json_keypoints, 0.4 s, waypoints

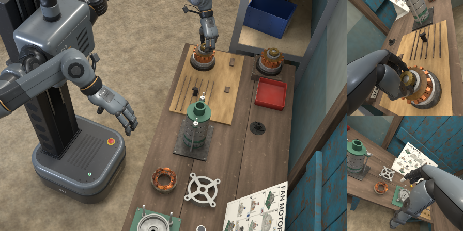R 478 -288 1185, 0 0 -100, 100 0 0, 96, tips 17 -13 122, 29 106 123, 6 107 125, -18 107 121. L 534 424 919, 0 0 -100, -73 68 0, 33, tips 17 -23 123, 26 -73 125, 6 -72 124, -14 -43 56. Base. Camera 877 -877 2143, -20 56 -80, 91 41 5
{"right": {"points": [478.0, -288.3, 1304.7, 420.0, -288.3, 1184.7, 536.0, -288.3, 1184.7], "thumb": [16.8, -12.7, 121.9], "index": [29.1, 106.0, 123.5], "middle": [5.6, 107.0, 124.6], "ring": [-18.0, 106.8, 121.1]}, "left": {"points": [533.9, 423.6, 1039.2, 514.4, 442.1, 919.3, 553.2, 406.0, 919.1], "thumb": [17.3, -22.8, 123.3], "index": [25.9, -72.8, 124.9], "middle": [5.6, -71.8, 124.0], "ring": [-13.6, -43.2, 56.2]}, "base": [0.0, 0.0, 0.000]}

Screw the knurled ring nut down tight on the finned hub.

{"right": {"points": [478.1, -288.3, 1304.5, 420.0, -288.3, 1184.6, 536.0, -288.3, 1184.5]}, "left": {"points": [534.4, 421.5, 1040.0, 533.6, 441.3, 920.1, 534.2, 402.9, 919.9], "thumb": [17.5, -35.7, 120.2], "index": [24.9, -64.8, 123.5], "middle": [5.6, -66.7, 122.8], "ring": [-13.4, -43.3, 56.2]}}
